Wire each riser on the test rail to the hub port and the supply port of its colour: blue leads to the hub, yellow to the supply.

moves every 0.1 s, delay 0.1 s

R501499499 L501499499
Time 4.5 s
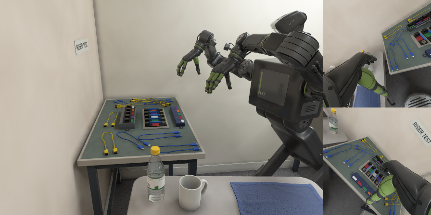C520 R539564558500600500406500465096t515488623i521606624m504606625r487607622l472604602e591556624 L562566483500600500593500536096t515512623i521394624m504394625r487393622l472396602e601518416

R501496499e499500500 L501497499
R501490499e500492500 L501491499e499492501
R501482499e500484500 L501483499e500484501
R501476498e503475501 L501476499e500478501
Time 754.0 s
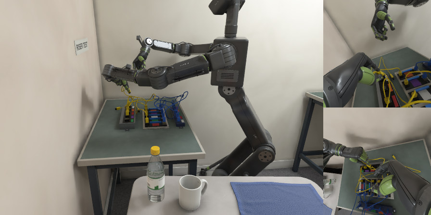C520 R466567600530556423415553506028t515526624i524568626m506569626r490540566l479539559e544542662 L444593572527593524513521403001t515465625i516443626m507455563r490458556l478458551e496554500

R501499499 L488523504481501516500
L493520503486500512500
L497520501492500507500
L500521501496500504500
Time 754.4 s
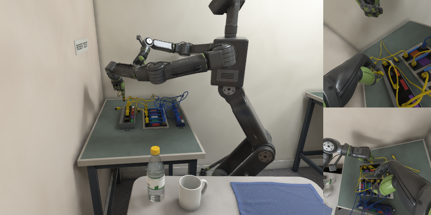C520 R466567600530556423416553506028t515526624i524568626m506569626r490540566l479539559e544542662 L438604573510599502510501401001t515465625i516443626m507455563r490458556l478458551e495552505

L505516504
L511507507
L514502508
L514501508
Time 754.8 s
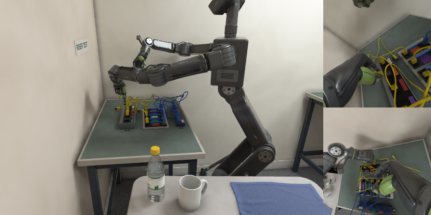C520 R466567600530556423416553506028t515526624i524568626m506569626r490540566l479539559e544542662 L441609575509600501510500401001t515465625i516443626m507455563r490458556l478458551e496555505

L511501506
L507501503
L503502501
hold
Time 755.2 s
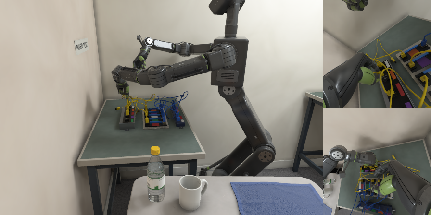C520 R466567600530556423416553506028t515526624i524568626m506569626r490540566l479539559e544542662 L444610577509600501510500401001t515465625i516443626m507455563r490458556l478458551e496556504

L501500500
hold
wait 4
R501499499 L502498498
hold
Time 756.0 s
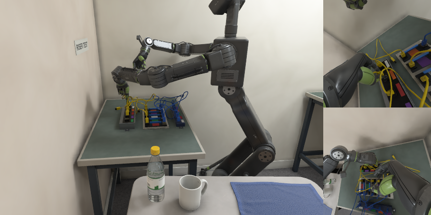C520 R466567600530556423416553506028t515526624i524568626m506569626r490540566l479539559e544542662 L444610577509600501510500401001t515465625i516443626m507455563r490458556l478458551e496557504

hold
hold
L501505499498498498500
L501511499497497497500
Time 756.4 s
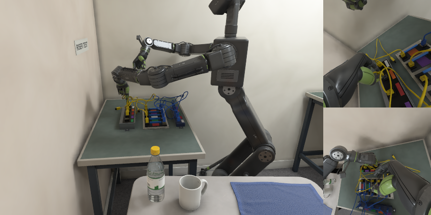C520 R466567600530556423416553506028t515526624i524568626m506569626r490540566l479539559e544542662 L444611577510600500512499401001t515465625i516443626m507455563r490458556l478458551e496557504

L501512499
L502508500
L502505500
L502504499
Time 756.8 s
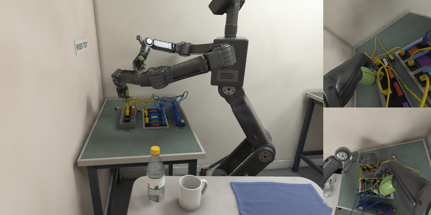C520 R466567600530556423416553506028t515526624i524568626m506569626r490540566l479539559e544542662 L444615577511599499513497401001t515465625i516443626m507455563r490458556l478458551e497558506

L501504499
L502505499
L502505499
hold
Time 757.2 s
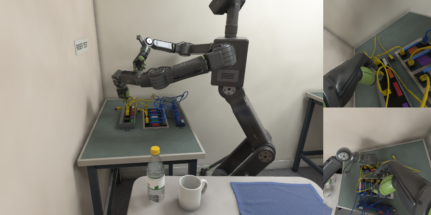C520 R466567600530556423415553506028t515526624i524568626m506569626r490540566l479539559e544542662 L444616577511599499513498401001t515465625i516444626m507455563r490458556l478458551e497559506

hold
L501503498500501500500
L500502499500502500500
L500503499499504500500
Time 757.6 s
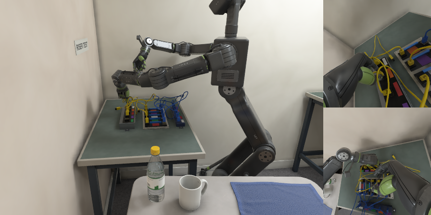C520 R466567600530556423416553506028t515526624i524568626m506569626r490540566l479539559e544542662 L444616577511599499512498401001t516465625i516444626m507455563r490458556l478458551e497559507

L501504499499504500500
L502504498500500500500
L502505497500496500500
L501505497500496500500
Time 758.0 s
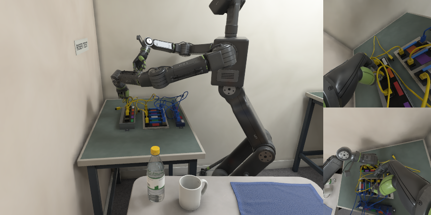C520 R466567600530556423415553506028t515526624i524568626m506569626r490540566l479539559e544542662 L444616577511599499511498401001t516465625i516444626m507455563r490458556l478458551e497559507

L501504498499498500500
hold
hold
hold
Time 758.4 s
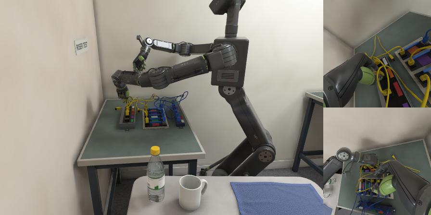C520 R466567600530556423415553506028t515526624i524568626m506569626r490540566l479539559e544542662 L444616577511599499513497401001t516465625i516444626m507455563r490458556l478458551e497559507

hold
L502499499e499496500
L502493499
L501486499
L501481499
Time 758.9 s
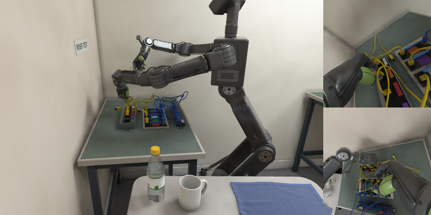C520 R465567600530556423416553506028t515526624i524568626m506569626r490540566l479539559e544542662 L444615577512599498513497401001t515465625i516444626m507455563r490458556l478458551e496557506

L502484500
L503492500
hold
L501498499
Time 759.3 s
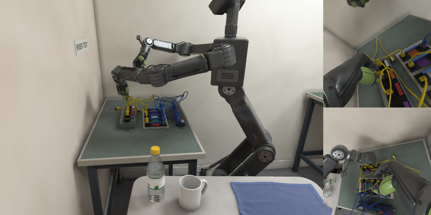C520 R466567600530556423415553506028t515526624i524568626m506569626r490540566l479539559e544542662 L444610577511599499513497401001t515465625i516444626m507455563r490458556l478458551e496555505

hold
hold
L501505500501500499500
L501512501501499499500
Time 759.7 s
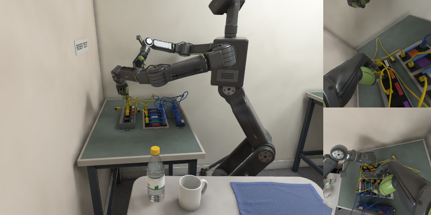C520 R466567600530556423416553506028t515526624i524568626m506569626r490540566l479539559e544542662 L444610577512599499513497401001t515465625i516444626m507455563r490458556l478458551e496556505

L502512501
L501508500
L501505499
L502504499
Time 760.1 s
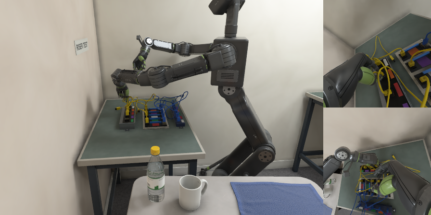C520 R466567600530556423416553506028t515526624i524568626m506569626r490540566l479539559e544542662 L444615577513599499514498401001t515465625i516444626m507455563r490458556l478458551e497558507

L501504499
L501505499
hold
L502505499
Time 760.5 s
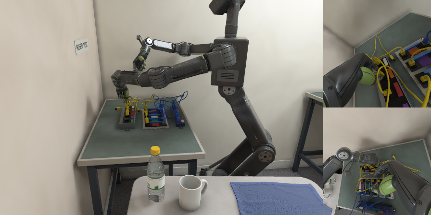C520 R466567600530556423415553506028t515526624i524568626m506569626r490540566l479539559e544542662 L444616577512599500514498401001t515465625i516444626m507455563r490458556l478458551e497558507

hold
hold
L502503499500501500500
L502503500500503500500
L502503500500504500500
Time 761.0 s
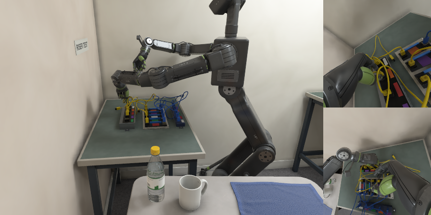C520 R466567600530556423416553506028t515526624i524568626m506569626r490540566l479539559e544542662 L444616577512599500513499401001t516465625i516444626m507455563r490458556l478458551e497558508

L502504499499504500500
L502504499499500500500
L502505499500496500500
L502505498500496500500
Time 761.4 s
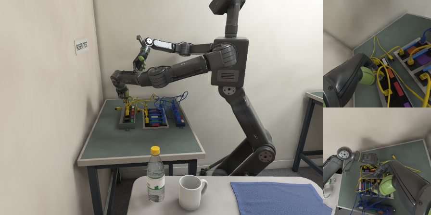C520 R466567600530556423416553506028t515526624i524568626m506569626r490540566l479539559e544542662 L444616577512599500511498401001t516466625i516444626m507455563r490458556l478458551e497559508

hold
hold
hold
Lt501482494i503517494r500499500l500501500
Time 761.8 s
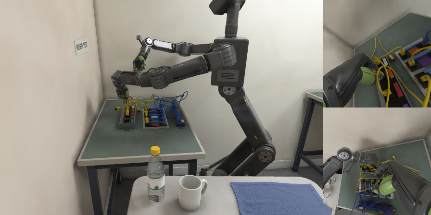C520 R466567600530556423416553506028t515526624i524568626m506569626r490540566l479539559e544542662 L444616577512599500513498401001t516465625i516444626m507455563r490458556l478458551e497559507

Lt502474489i505525489m500500501
L502505498t503469486i506529485
L502506498i506530485
L503508498
L503509497m500500499
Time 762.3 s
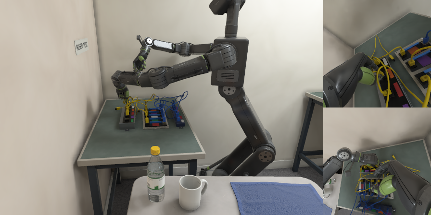C520 R466567600530556423415553506028t515526624i524568626m506569626r490540566l479539559e544542662 L444617577512599500513499401000t516465625i516445626m507455563r490457556l478459551e497559507

L502509497
L502510497
hold
hold
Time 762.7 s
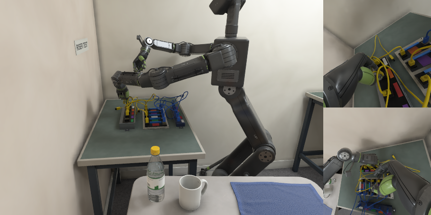C520 R466567600530556423415553506028t515526624i524568626m506569626r490540566l479539559e544542662 L444617577512599501513499401000t516465625i516444626m507455563r490457556l478459551e497559508

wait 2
L503511496t503467485i506532483
L503512496t504466484i507533482
L503513496
L503513496
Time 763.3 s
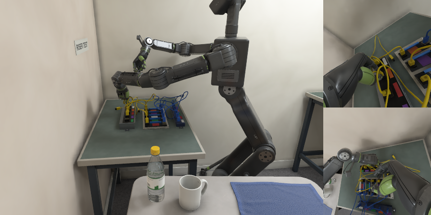C520 R466567600530556423415553506028t515526624i524568626m506569626r490540566l479539559e544542662 L444617577512599501513499401000t516465625i516444626m507455563r490457556l478459551e497560507

L502511496
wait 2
L503511496
L503512496
hold
L503513496
